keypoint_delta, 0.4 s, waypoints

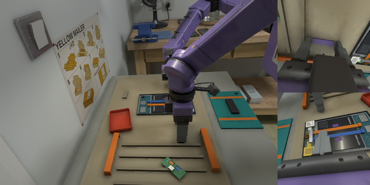R 100 402 589, -7 45 -89, -100 0 8, 0. L 87 419 413, 0 100 0, 9 0 100, 62. Base. Camera 449, -6 55 83, 99 10 0

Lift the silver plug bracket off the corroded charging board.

R500500500501500500501500500 L537468575 B500500500
